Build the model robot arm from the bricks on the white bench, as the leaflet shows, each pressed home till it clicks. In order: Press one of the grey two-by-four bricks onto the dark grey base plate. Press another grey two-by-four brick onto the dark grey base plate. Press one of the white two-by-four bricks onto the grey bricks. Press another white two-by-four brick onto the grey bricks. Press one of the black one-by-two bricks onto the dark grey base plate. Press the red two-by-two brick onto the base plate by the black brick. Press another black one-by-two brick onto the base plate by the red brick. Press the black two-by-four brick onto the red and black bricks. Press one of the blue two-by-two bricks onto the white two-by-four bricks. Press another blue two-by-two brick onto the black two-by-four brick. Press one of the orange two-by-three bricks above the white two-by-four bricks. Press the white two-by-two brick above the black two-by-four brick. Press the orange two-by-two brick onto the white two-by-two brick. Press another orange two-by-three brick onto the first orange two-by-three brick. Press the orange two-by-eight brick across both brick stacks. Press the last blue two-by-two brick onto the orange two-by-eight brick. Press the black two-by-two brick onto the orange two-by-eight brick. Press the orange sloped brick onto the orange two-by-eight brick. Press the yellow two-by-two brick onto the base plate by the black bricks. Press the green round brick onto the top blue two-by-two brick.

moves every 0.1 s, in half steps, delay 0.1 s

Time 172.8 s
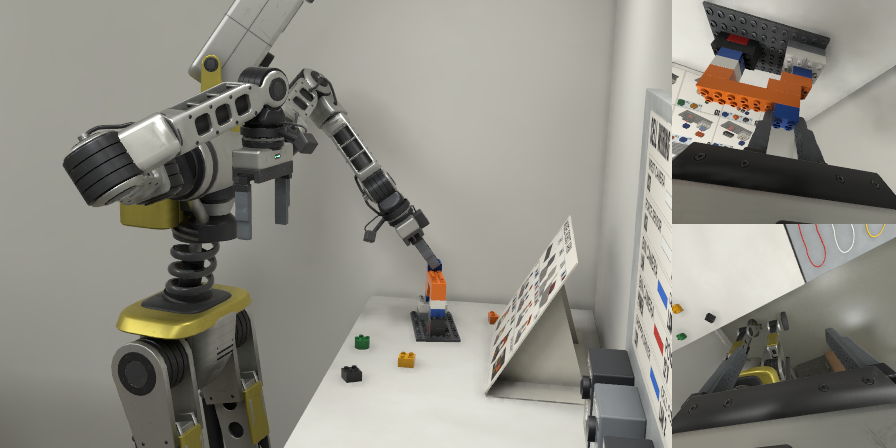C513 R475582615500600500459500409110e426550569 L561637780559580499501500600031e488543814

L500500500
L500500500500500500519
hold
hold
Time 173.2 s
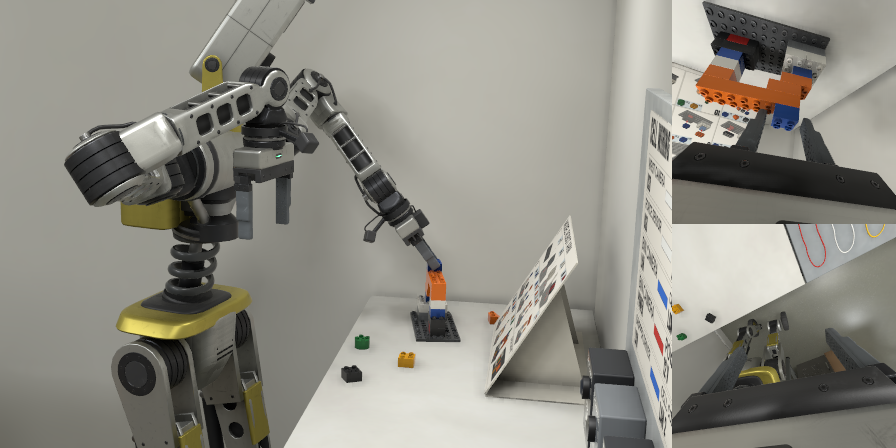C513 R475581615500600500459500409110e426550569 L561637780559580499501500600050e488543814

hold
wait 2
L500490500
L499476496
L495458486500502503500
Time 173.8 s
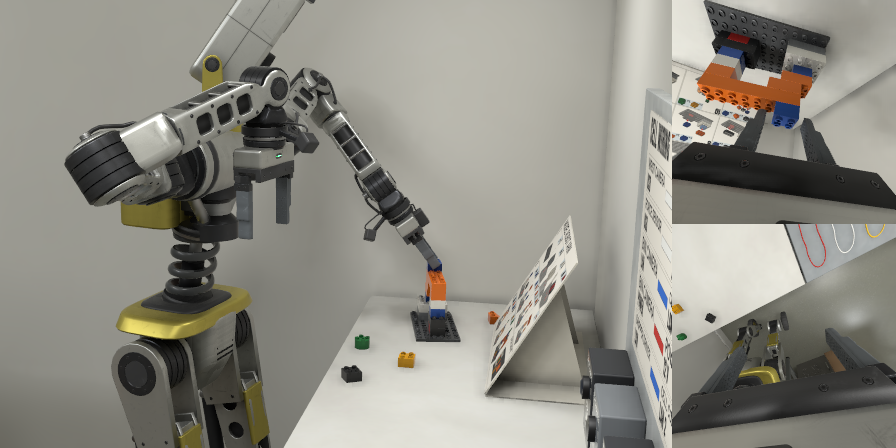C513 R476581615500600500459500409110e426550569 L561635780560580499501500600050e487542813

L491450470500506503500
L482460440501516507500
L472480414502528514500
L464506391503540521500e547500489
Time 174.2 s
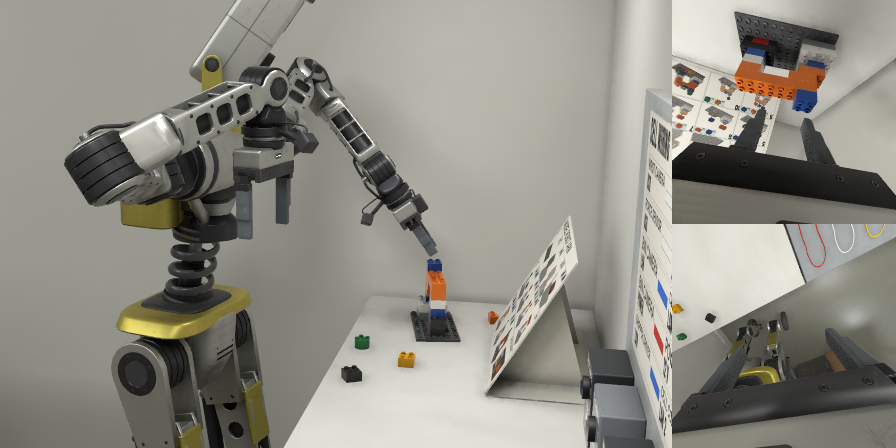C513 R475581615500600500459500409110e426550569 L557627768554584494513499599050e487536811

L458526378505550526500
L449538378507556529500
L442542385513560529500
L437544394515560527500
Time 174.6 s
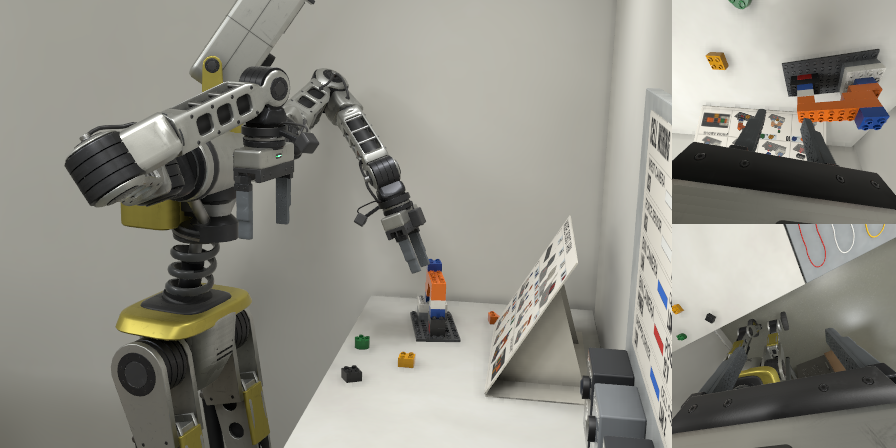C513 R475581615500600500459500409110e426550569 L546634742531593483551499586050e502549810

L437544406517558525500
L435542407520558522500e563682450
L433540401522558521500e571668409
L433536396522556515500e571646379
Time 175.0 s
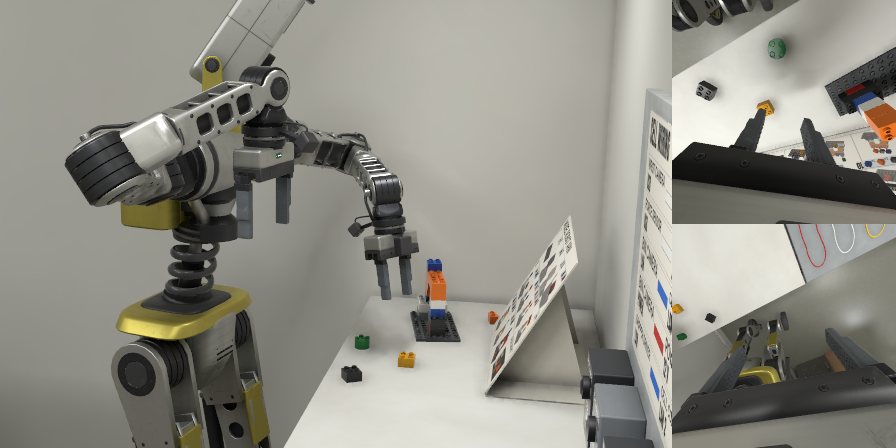C513 R475581616500600500459500409110e426550569 L532642722508599488582500557050e516586800

L427534395522548512500e560626362
L433532399518536508500
L437534403510522505500e531566375
L448540417504510502500e518540404
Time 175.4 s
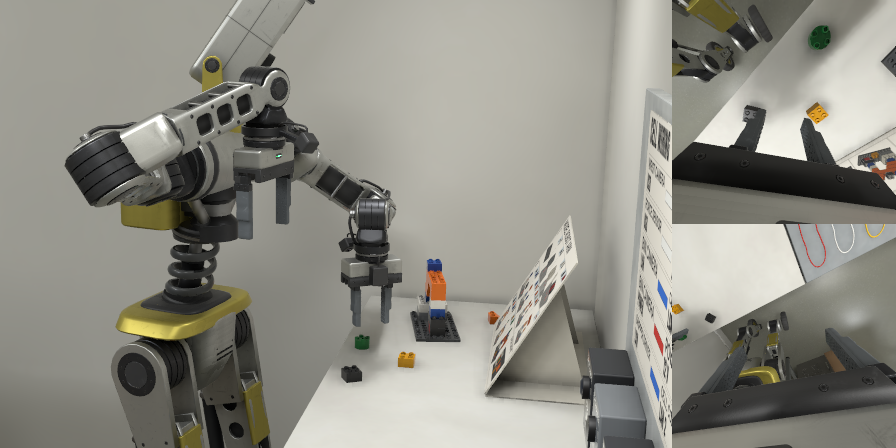C513 R476581615500600500459500409110e426550569 L518650700500600500595500532050e526608771

L460542436e504530431
L472542458
L484540477
L493530490
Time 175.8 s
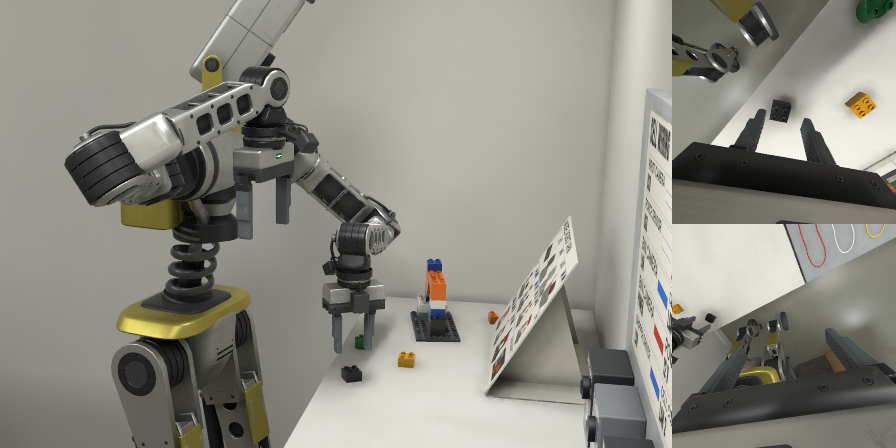C513 R475581615500600500459500409110e426550569 L512659690500600501595500531050e525613760

L496520496
L499512499
hold
hold
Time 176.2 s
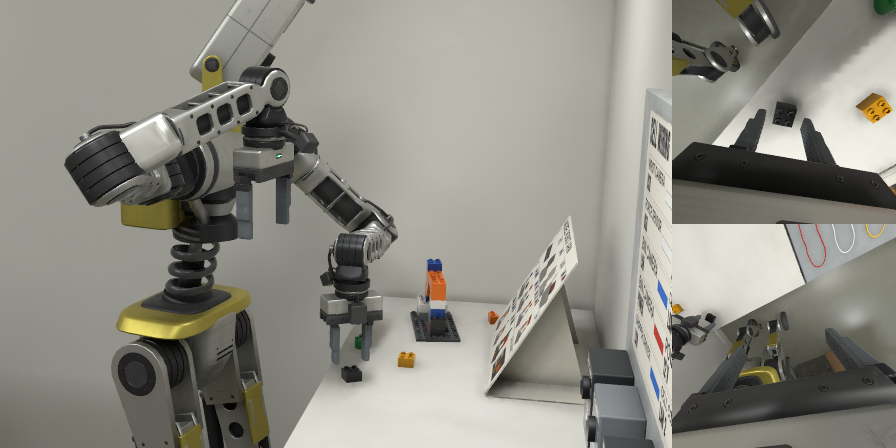C513 R475581615500600500459500409110e426550569 L511662690500600500595500531050e525614760

hold
L503512497
L504526493
L503530494
L500526497
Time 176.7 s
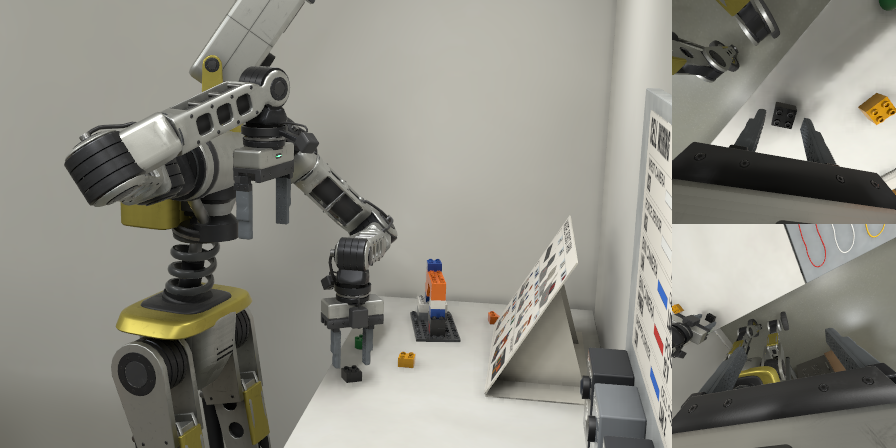C513 R475581615500600500459500409110e426550569 L512665689500600500595500531050e524615760

L500518500
L500510500
hold
hold
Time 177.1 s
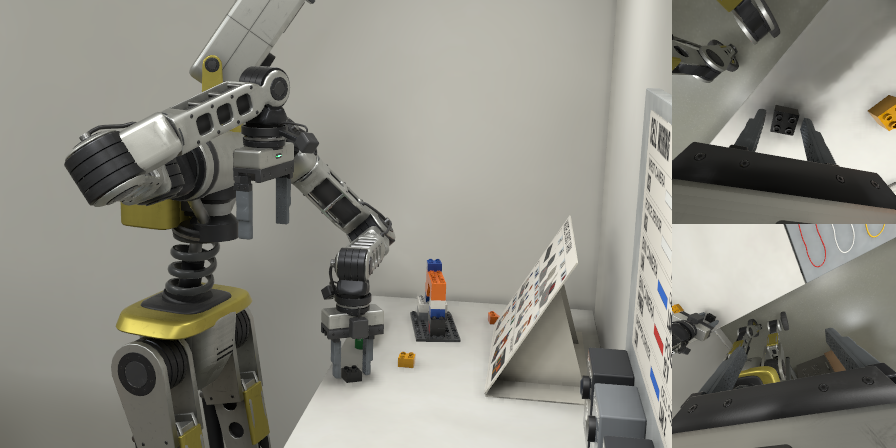C513 R475581615500600500459500409110e426550569 L512668689500600500595500531050e523616760

L500500500500500500470
hold
hold
hold
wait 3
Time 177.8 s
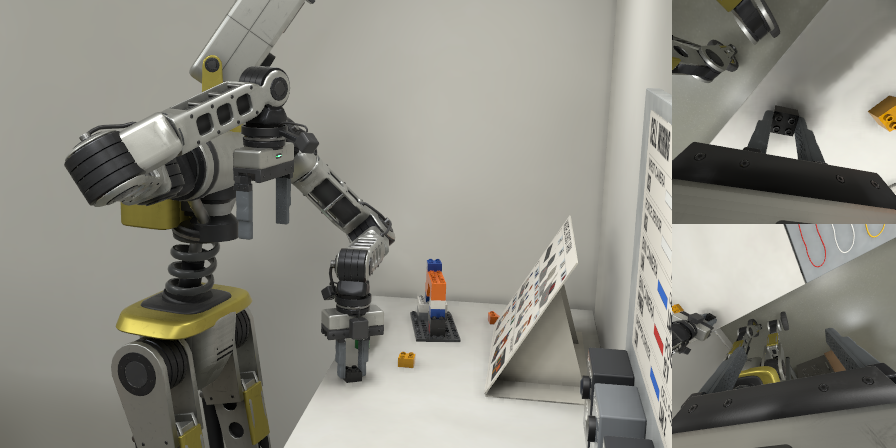C513 R475581615500600500459500409110e426550569 L512668689500600500595500531031e523616760

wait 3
L500488500
L503476503
L511460517
L523446536500502500500
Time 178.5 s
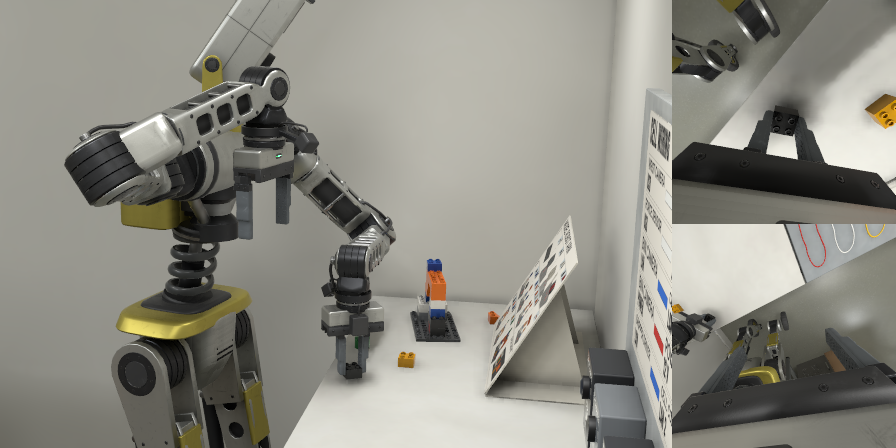C513 R475581615500600500459500409110e426550569 L512665689500600500595500531031e524614761

L539440562500506500500
L552442583500508500500
L559448596501512501500
L561452601501514501500
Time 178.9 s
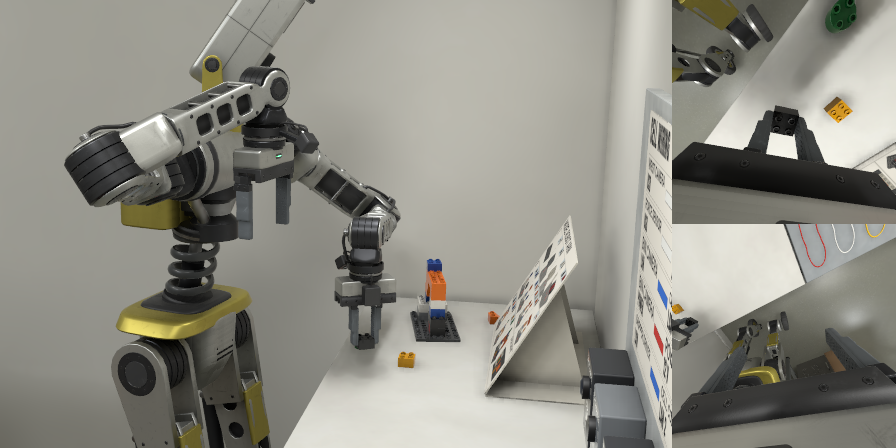C513 R476581615500600500459500409110e426550569 L521653704500600500596500527031e526601779

L563456606501514501500
L563458606500516500500
L564458604500516500500
L566458606500516500500
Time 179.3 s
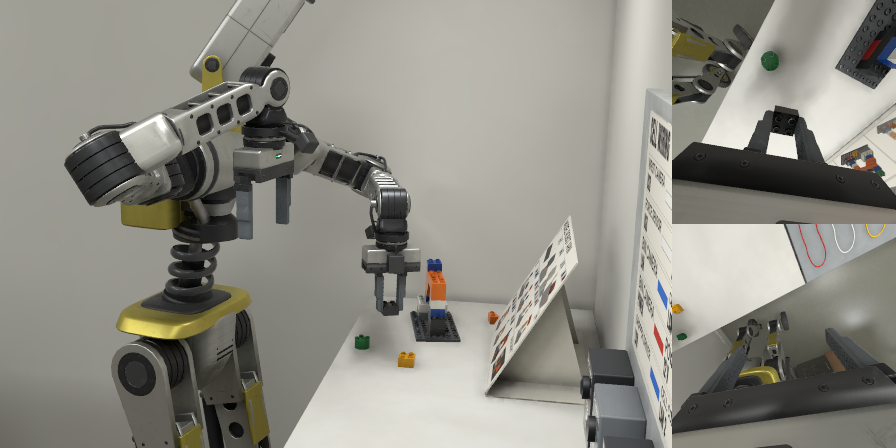C513 R475581615500600500459500409110e426550569 L537642729500600500599500514031e519582799

L566456606500516500500
L564458604500516500500
L563462603500514500500
L560470597500512500500
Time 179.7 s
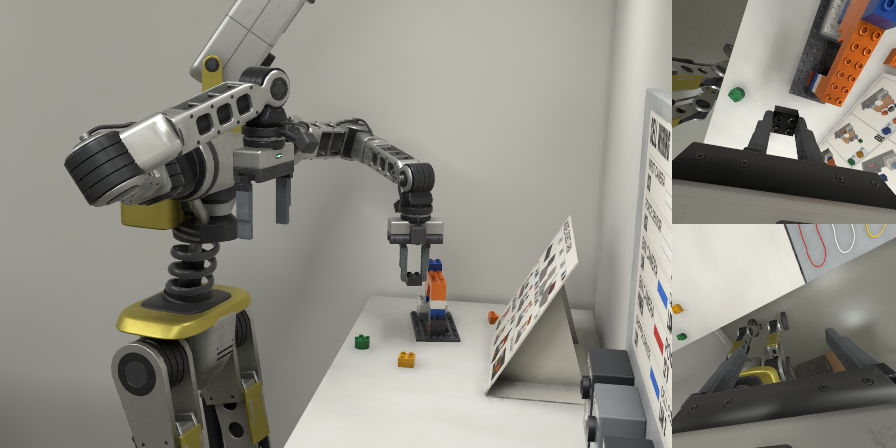C513 R475581615500600500459500409110e426550569 L549634749500600500600500504031e508565809

L551484584501508499500
L540498567501506499500
L527514546
L517526528
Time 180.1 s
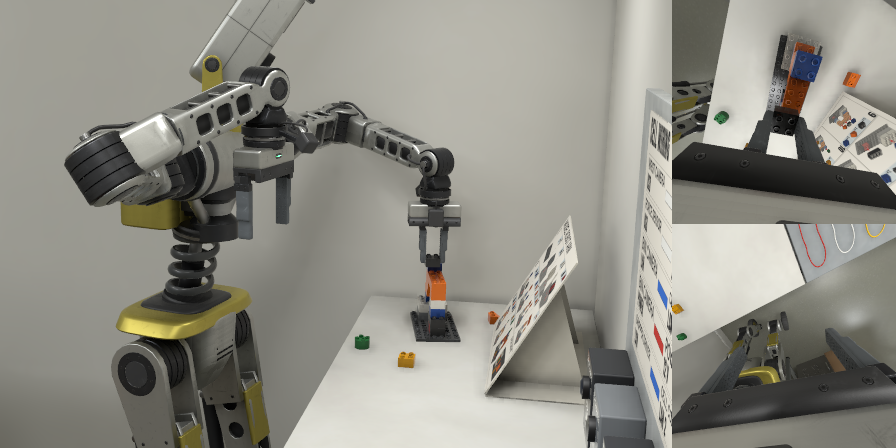C513 R475581615500600500459500409110e426550569 L559631765500600500600500498031e505561811

L507526513
L501518504
L500508500
hold
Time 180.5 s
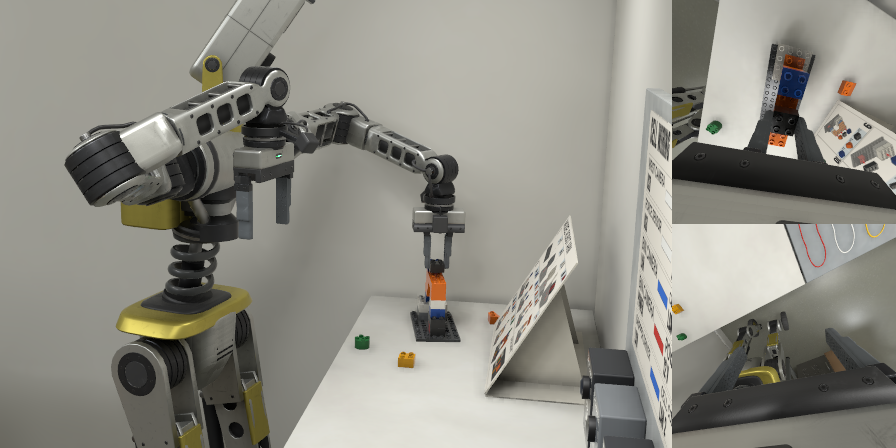C513 R475581615500600500459500409110e426550569 L560636768500600500600500498031e505562810

hold
L500500500
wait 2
L500502500
L500504500
L500506500
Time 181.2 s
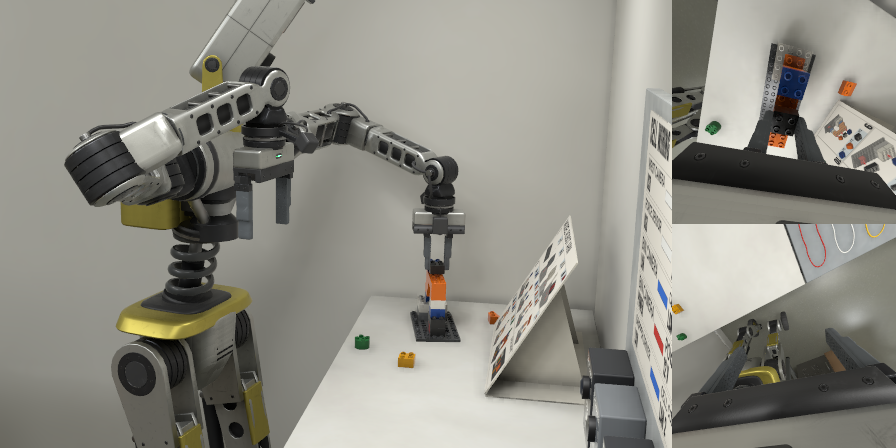C513 R475581615500600500459500409110e426550569 L560637768500600500600500498031e505562810

L499506501
L499510501
L500514500
L500520500
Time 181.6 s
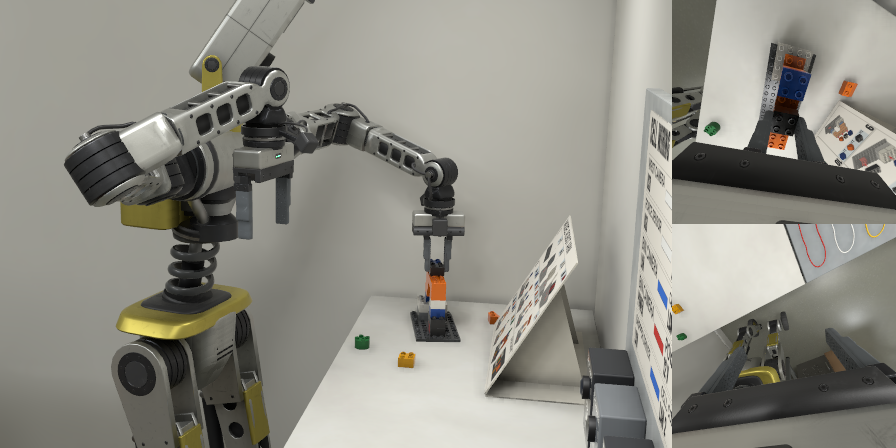C513 R475581615500600500459500409110e426550569 L560637768501600501600499499031e506562810

L500526500
L499528501499502501500
hold
hold
L499532501
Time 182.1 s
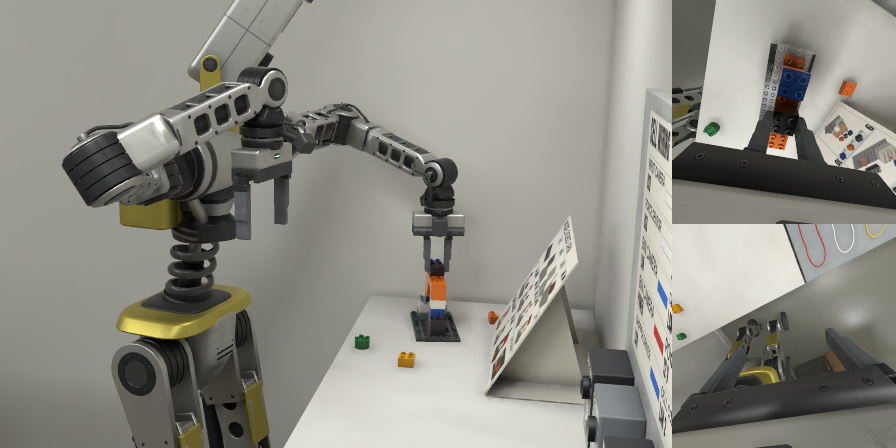C513 R475582615500600500459500409110e426550569 L560637768501600501600499498031e506562810

L499536501
L499538501
hold
hold
L500518500
